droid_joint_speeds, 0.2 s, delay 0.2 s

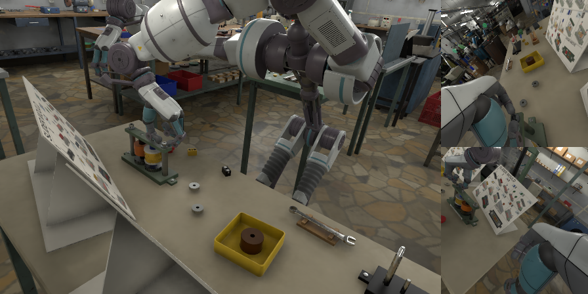R joints 12 79 46 115 91 -79 -1, 573 -532 202, 0 0 -100, 94 35 0, 44, tips 21 26 153, 30 90 155, 6 90 154. L joints 157 -5 -132 83 132 -95 173, 684 -72 113, 0 0 -100, 36 -93 0, 5, tips 25 -40 133, 27 -77 135, 9 -54 93. Torso joints 348. Base. Camera 1152 532 514, -67 -57 -47, -67 74 7

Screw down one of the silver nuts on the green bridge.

[0.00, 0.03, -0.02, 0.00, 0.00, 0.02, 0.02, 0.63, 0.000, 0.000, 0.000, 0.000, 0.000, 0.000, 0.000, 0.000, 0.000, -0.01, 0.01, 0.00, 0.00, -0.01, 0.00, -0.01, 0.98, -0.004, -0.012, 0.000, 0.000, 0.017, 0.000, 0.000, 0.000, 0.000, 0.000, 0.000, 0.000, 0.00]
